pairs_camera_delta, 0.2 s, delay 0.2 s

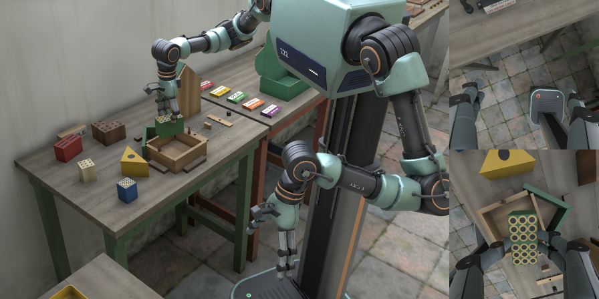R -190 -113 1583, -3 83 56, -54 -48 69, 38, tips 0 -28 145, 12 27 146, -12 27 146. L 96 227 1043, -25 86 45, -44 -51 74, 126, tips 0 75 145, 12 -74 147, -12 -74 147. Base. Camera 1801, 3 -83 -56

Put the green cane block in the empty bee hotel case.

R: position x=+36 y=+35 z=-47 rotation rx=+0.4 ry=-13.8 rz=-9.7 grip=-15 thumb thumb_x=+0 thumb_y=+20 thumb_z=-7 index index_x=+0 index_y=-17 index_z=-5 middle middle_x=+0 middle_y=-17 middle_z=-5 | L: position x=+0 y=+1 z=+0 rotation rx=+0.1 ry=+0.0 rz=+0.1 | base forward=+0 left=+0 turn_left=+0.0
